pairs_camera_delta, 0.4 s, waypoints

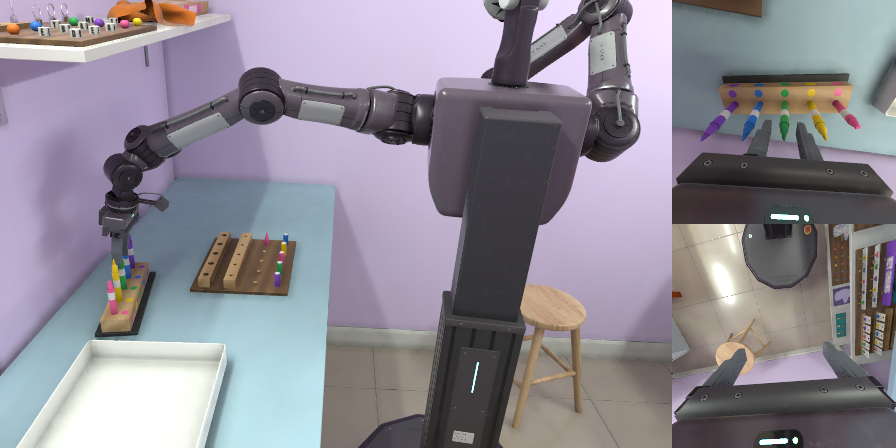R 396 -130 1499, -5 91 41, -99 -10 11, 110. L -505 72 1215, -20 89 40, 5 42 -91, 35. Base. Camera 730, 5 -91 -42

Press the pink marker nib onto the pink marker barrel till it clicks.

R: position x=+0 y=+0 z=+0 | L: position x=+7 y=-43 z=-15 rotation rx=-0.1 ry=+0.4 rz=+0.2 grip=+1 | base forward=+0 left=+0 turn_left=+0.0
